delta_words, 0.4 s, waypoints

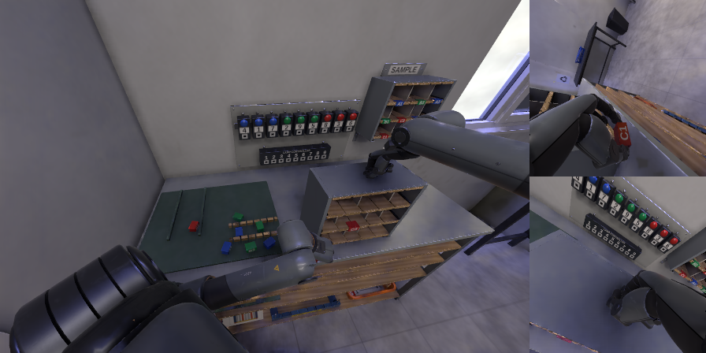R 357 363 450, -2 99 -16, -5 16 99, 0, tips 37 65 99, 25 44 64, 6 40 65, -13 37 59. L 164 572 309, -4 90 44, -99 -10 11, 17, tips 15 -23 123, 25 -68 124, 6 -45 63, -14 -43 56. Base. Head 37 38. Camera 643, 0 61 79, 100 0 0

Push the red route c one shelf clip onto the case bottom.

R right 2 down 26 near 4 tipnear 3 tipright 1t500481517i500500500m500500500r500500501 L right 97 down 34 away 15 tipaway 13 ccw 20 tipright 10 close 15t503486497i499512497m500500500r500500500 B500500500
